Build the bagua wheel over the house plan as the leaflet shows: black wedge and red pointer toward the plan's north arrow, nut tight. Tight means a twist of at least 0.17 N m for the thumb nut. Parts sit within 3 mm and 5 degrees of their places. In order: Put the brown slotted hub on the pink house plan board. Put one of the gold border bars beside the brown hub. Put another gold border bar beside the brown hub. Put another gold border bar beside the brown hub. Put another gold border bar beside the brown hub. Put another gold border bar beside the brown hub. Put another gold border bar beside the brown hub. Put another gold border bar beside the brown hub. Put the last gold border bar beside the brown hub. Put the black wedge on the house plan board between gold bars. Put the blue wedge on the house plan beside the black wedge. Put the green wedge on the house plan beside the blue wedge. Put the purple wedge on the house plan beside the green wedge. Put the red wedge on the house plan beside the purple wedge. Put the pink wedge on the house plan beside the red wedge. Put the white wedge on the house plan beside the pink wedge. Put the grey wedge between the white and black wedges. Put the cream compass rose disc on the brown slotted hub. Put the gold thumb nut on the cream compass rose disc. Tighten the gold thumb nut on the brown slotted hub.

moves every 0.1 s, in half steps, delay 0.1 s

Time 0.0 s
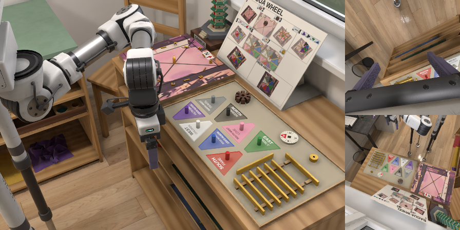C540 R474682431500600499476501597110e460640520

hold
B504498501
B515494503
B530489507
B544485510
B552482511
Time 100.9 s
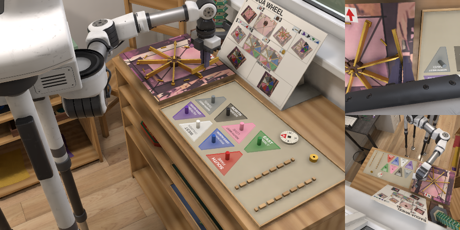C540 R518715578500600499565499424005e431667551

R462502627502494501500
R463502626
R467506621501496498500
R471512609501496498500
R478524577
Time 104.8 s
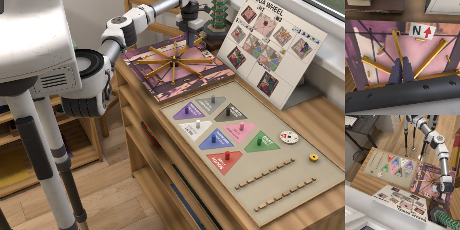C540 R506720620499600499569500427005e449664550

R501500498496500505500
hold
hold
R495504494
R490508490
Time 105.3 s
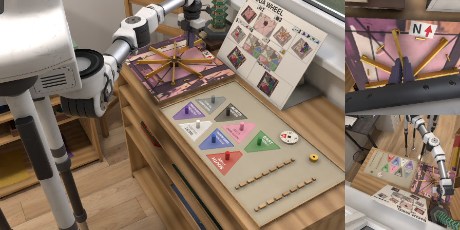C540 R506720620495600495569500428005e459663548

R491512493
R496514495
R498516496
R498516499
R498514499
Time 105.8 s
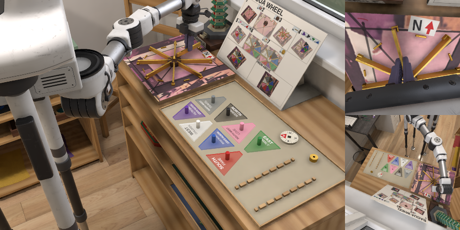C540 R504724618495600495569500428005e452666549

R500512500
R500512500
R500512500
R500510500
hold
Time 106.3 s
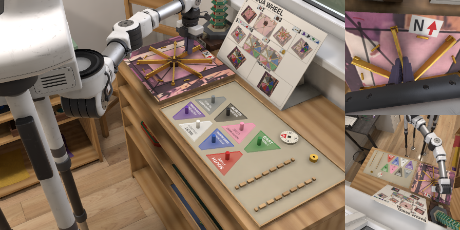C540 R504727618495600495569500428005e452667549

R500502500
hold
R500502500
hold
R500502500500500500514
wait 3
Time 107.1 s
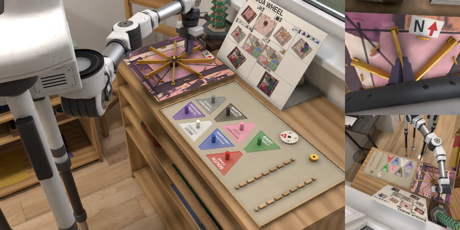C540 R504728618495600495569500428005e452667549

hold
hold
hold
hold
R500478500
R502458494500500500509
